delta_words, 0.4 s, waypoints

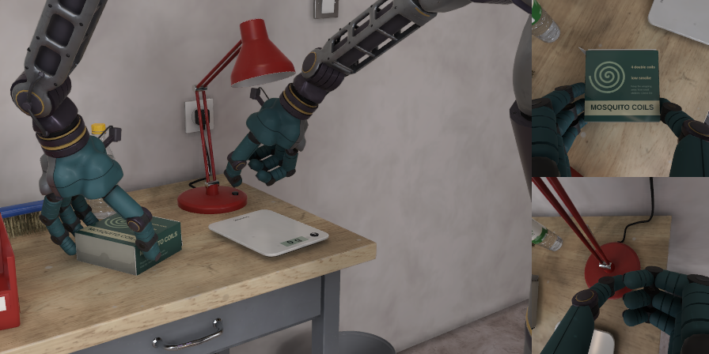R -70 514 1678, -56 78 27, 67 23 71, 0, tips 0 0 232, 37 18 173, 0 18 173, -37 18 173. L -302 528 1321, 20 91 36, 87 0 -50, 146, tips 0 92 233, 37 -83 234, 0 -82 235, -37 -82 235. Camera 578, 0 29 96, 100 1 0

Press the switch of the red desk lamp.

R left 1 down 14 away 1t500500500i500500500m500500500r500500500 L right 0 close 16t500492500i500507500m500507500r500507500
